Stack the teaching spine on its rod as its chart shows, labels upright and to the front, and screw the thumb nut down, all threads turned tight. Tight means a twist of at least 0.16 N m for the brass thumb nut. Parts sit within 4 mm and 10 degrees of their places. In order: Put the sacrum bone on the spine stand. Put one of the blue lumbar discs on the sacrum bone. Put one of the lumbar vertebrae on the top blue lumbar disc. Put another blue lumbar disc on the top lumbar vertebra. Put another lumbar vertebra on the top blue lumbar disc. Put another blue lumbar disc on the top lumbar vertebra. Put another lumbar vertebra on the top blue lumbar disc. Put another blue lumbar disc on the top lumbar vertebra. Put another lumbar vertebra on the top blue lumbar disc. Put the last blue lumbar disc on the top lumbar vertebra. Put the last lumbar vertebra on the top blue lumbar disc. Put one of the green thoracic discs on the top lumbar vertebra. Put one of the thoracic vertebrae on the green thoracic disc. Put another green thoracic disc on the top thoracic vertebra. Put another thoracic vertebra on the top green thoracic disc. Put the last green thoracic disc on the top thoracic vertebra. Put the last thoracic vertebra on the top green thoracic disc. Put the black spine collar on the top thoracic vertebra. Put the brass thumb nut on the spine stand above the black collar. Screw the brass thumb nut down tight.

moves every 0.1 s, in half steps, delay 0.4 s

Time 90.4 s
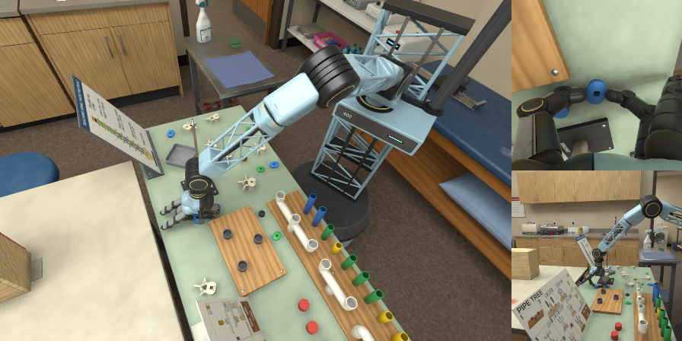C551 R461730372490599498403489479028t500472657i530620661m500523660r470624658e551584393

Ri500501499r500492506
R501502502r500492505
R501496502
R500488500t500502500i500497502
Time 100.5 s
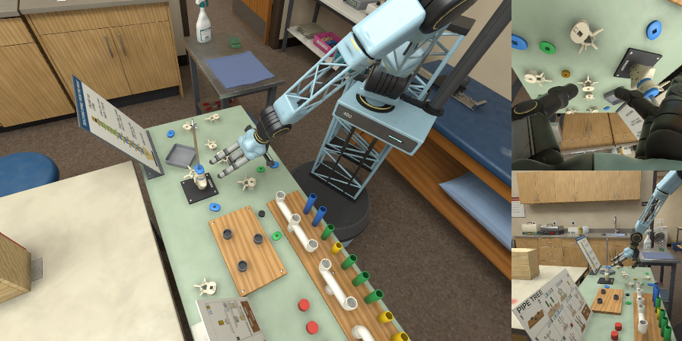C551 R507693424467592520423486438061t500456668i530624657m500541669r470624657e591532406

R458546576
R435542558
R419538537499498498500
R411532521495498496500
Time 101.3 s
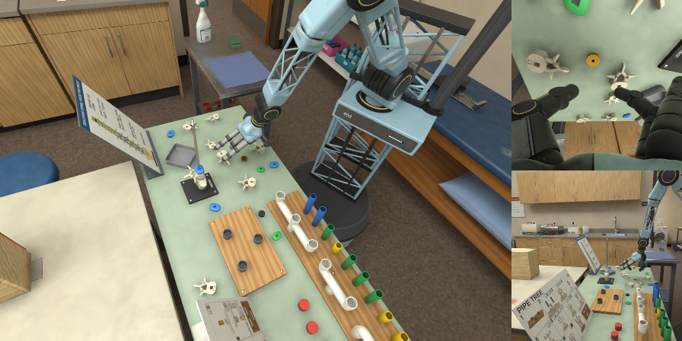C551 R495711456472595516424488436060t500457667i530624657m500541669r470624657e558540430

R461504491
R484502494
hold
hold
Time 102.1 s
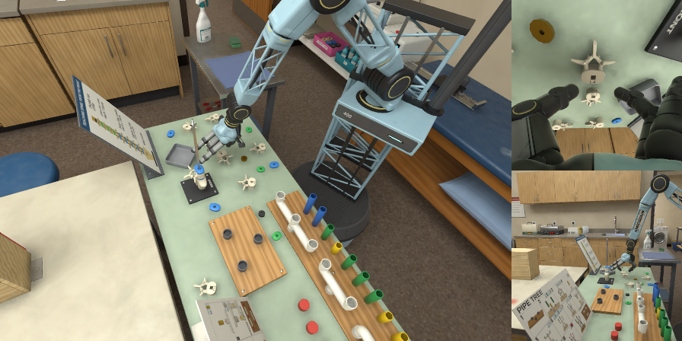C551 R478715454473596512424487436060t500457667i530624657m500541669r470624657e548546439

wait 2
R501518502
R503534501
R503544501500502500500
R501542502
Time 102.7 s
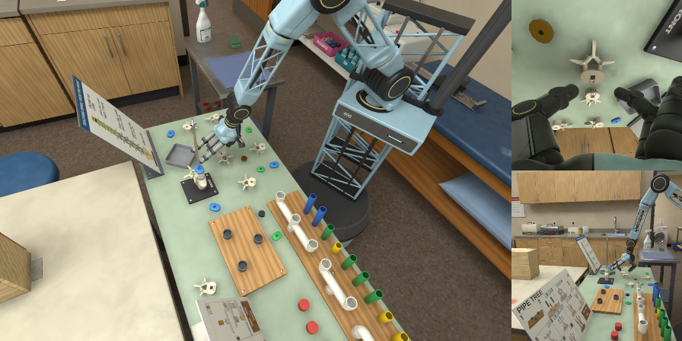C551 R478715454473596512424486436060t500457667i530624657m500541669r470624657e548546439

R500532500
R502522499
R502512499
R501510502t500501498m500498497
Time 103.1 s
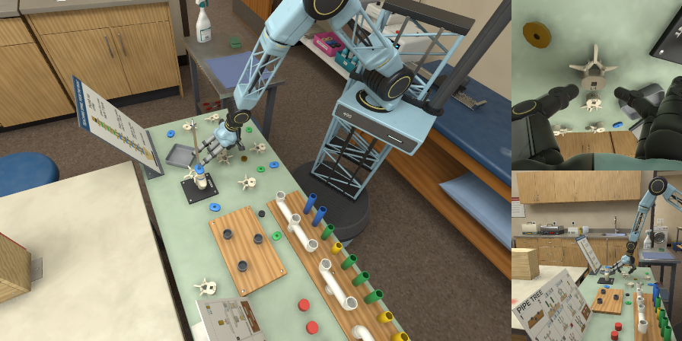C551 R478723454473596512424486437060t500457667i530624657m500541669r470624657e543552438

R500510500t500504493m500495492
R500512500t500504494
R499512498t500504495m500495494
R498508501t500502497m500495497
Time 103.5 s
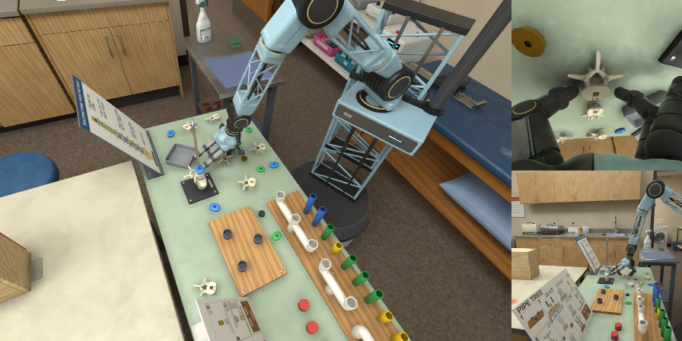C551 R478726454473596512424487437060t500458667i530624657m500541669r470624657e541554437

R498506501t500501498m500495499
R500502500t500500503m500499500
Rt500500506i500498502m500497500r500498502
Rt500502505i500493506m500496498r500493506
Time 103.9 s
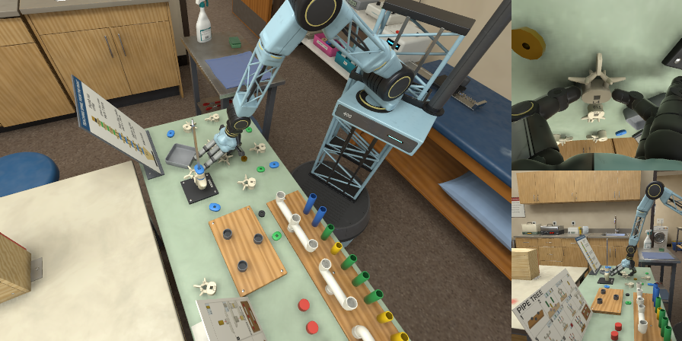C551 R478728454473596512424487437048t500463659i530624657m500534661r470624657e540556437

Ri500491508r500492507
Rt500504496i500491507m500493497r500492507
Rt500504496i500492506r500492506
Ri500493505m500494499r500492506
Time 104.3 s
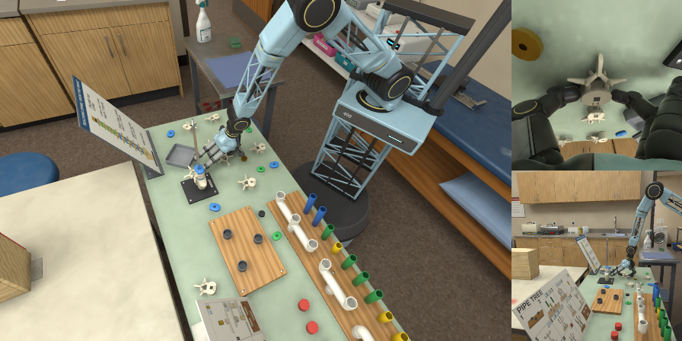C551 R478728454473596512424487437047t500462662i530623659m500533661r470623659e540556437

Ri500497502r500493505
Rr500494504
Ri500501499r500497502
R500492500
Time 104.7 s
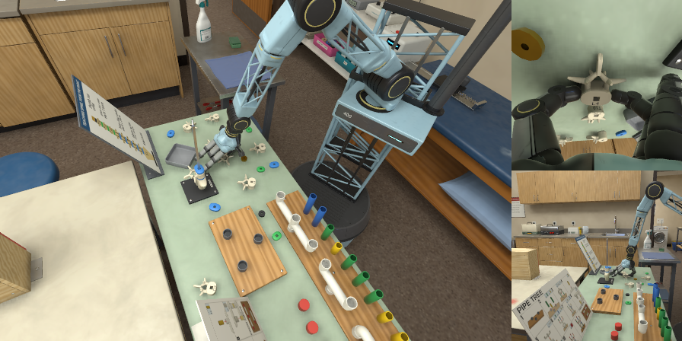C551 R478729454473596512424487437046t500463660i530610669m500532660r470614666e540556437

R500486500r500498501
R500478500
R500470500
R500452500500502500500r500497501
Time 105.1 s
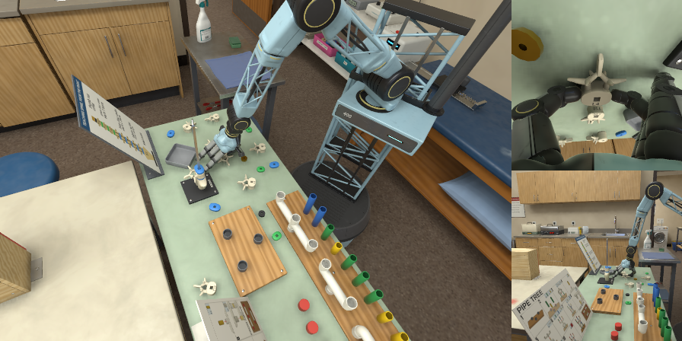C551 R478728454473596512424486437046t500463659i530604673m500532660r470608670e540556437

R500438500499508498500
R499422498498516497500i500505497r500496502
R498410497495524496500r500495503
R496398493495534496500
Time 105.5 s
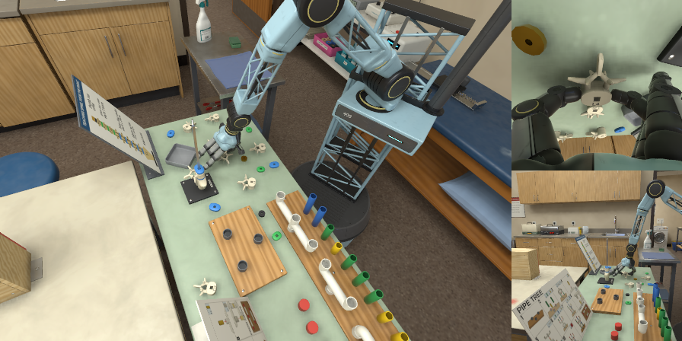C551 R478723454473596512424486437046t500463659i530603673m500532660r470605672e544550438

R495388492494542494500
R493384485494550494500
R492384484496554493500
R492386479497556492500
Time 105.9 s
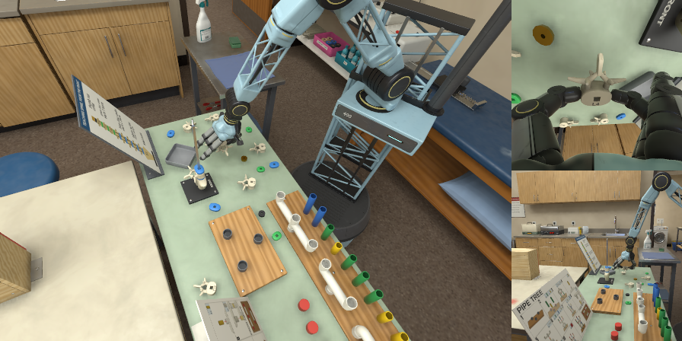C551 R478705454476596513415486449046t500463659i530606671m500532660r470600674e555538439

R488388477498558494500
R487390473498560494500
R487392468501560494500e527498464
R484396463504560495500e519506459
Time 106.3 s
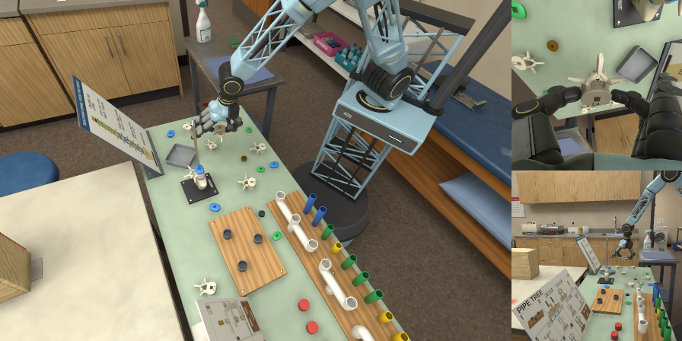C551 R477677450487598516401488490046t500463659i530608671m500532660r470598676e568529435

R482398457504560495500e509512461
R479400452507558496500
R477402446507556496500
R476408437508552497500
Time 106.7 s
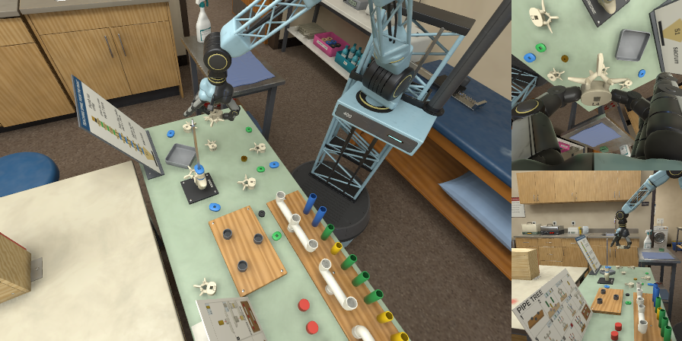C551 R475656445496598519405491529046t500463659i530608670m500532660r470598676e575527429

R473416432508548497500
R472432430508540497500
R472450430508532497500
R475466435506524498500
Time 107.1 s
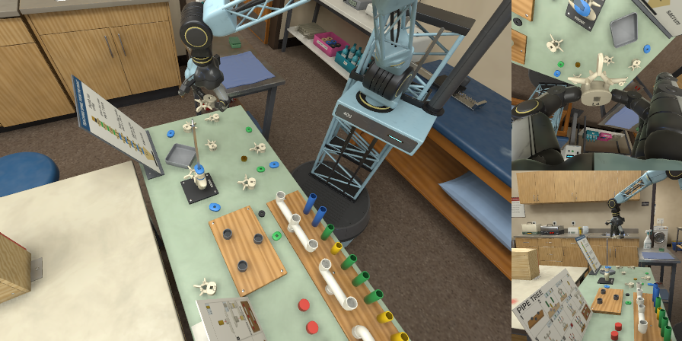C551 R470632432508597522429490569046t500463659i530608670m500532660r470598676e575531421

R477480441503518498500
R483498454502510499500
R487514468
R494512483
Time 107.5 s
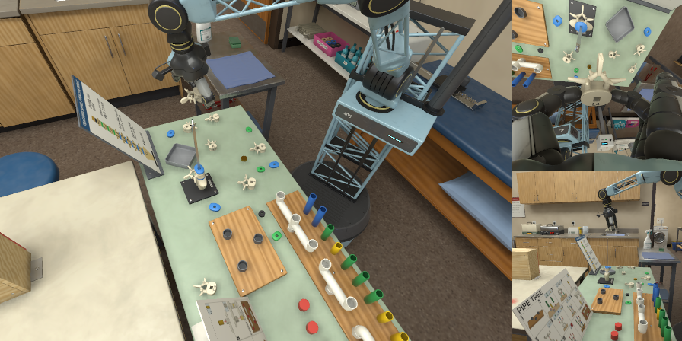C551 R465619417515596524448487584046t500463659i530608670m500532660r470598676e568540414

hold
hold
hold
R497518499500496500500
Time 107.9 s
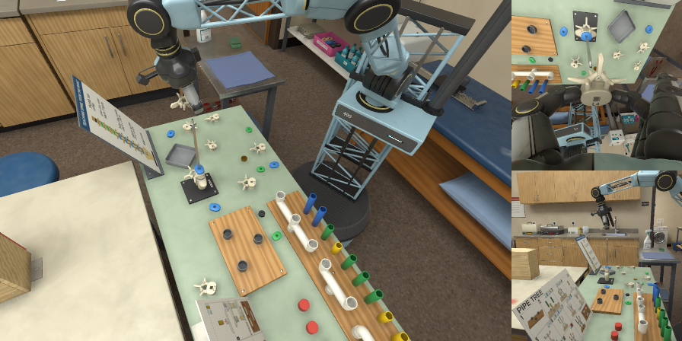C551 R462620410516596524452486587046t500463659i530608670m500532660r470598676e564546412

R497536499500492500500
R497544499500492500500
R497540499500494500500
R500534500
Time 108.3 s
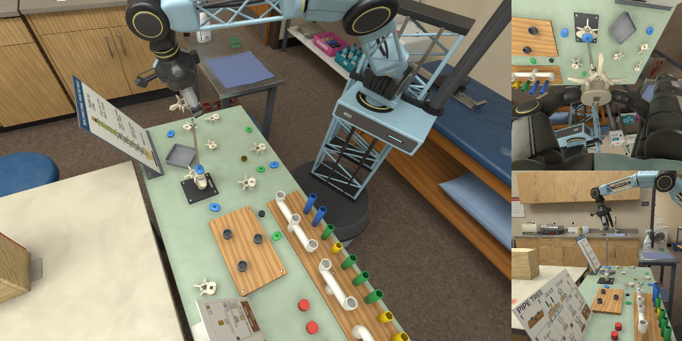C551 R462621410516596524452486586046t500463659i530608670m500532660r470598676e564546412

R500528500
R500522500
R501522502
R501526502
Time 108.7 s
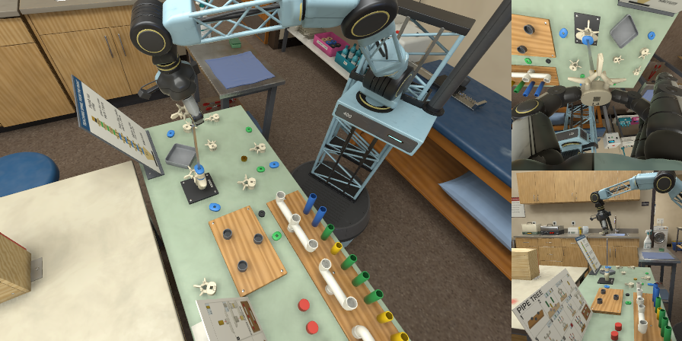C551 R461631410515596525447486584046t500463659i530608670m500532660r470598676e563548410

R502528499
R502530499
R502530499498500504500
R503524501491498515500
